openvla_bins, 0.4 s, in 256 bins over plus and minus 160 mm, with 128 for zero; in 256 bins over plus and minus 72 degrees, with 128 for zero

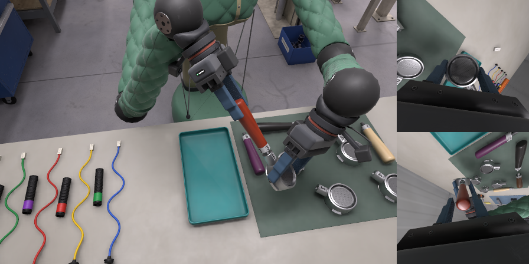R 81 -49 523, 56 78 28, 32 -52 79, 42. L 187 90 566, -40 77 49, -74 4 -67, 69. Camera 1506, -2 -57 -82

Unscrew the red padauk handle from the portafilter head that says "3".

128 129 128 128 128 128 0 128 128 128 128 128 128 137
